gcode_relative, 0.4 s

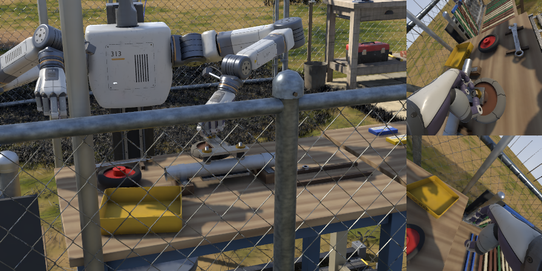R 604 -209 222, 0 0 -100, 100 -1 0, 48, tips 15 15 124, 24 78 125, 6 79 125, -10 40 66, -21 39 60. L 470 212 103, 0 0 -100, -64 77 0, 10, tips 18 -29 106, 18 -65 108, 6 -43 74, -10 -41 65, -21 -39 59. Base. Camera 2090 -86 651, -94 16 -31, 17 98 -2

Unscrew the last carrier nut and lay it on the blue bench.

T1 G91 G1 X0.0 Y0.0 Z0.0 A0.0 B0.0 C0.0 S48.6
T2 G91 G1 X0.7 Y-1.2 Z-1.0 A0.1 B0.3 C-38.5 S10.5
T2 M100 (ring) 0.0 1.0 -0.4
